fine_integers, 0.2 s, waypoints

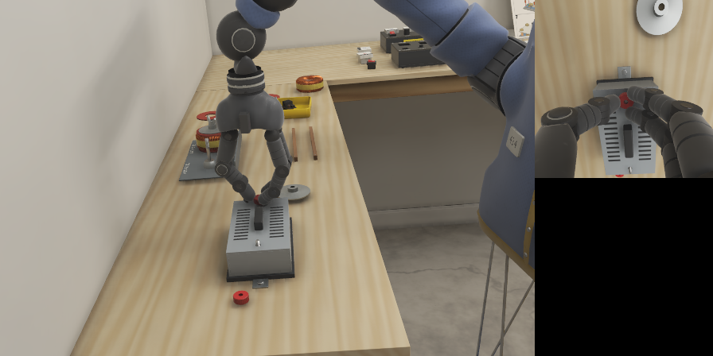R 662 7 75, 0 0 -100, -96 29 0, 7, tips 0 -16 176, 15 13 178, -15 13 178. Camera 746 914 494, -10 -91 -40, -98 15 -9
66152,709,7490,-18773,25189,-40,691,0,-1624,17610,1517,1342,17778,-1517,1293,17777

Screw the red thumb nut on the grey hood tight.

66065,560,7234,-12800,28776,74,0,0,-880,17323,1517,824,17568,-1517,772,17570
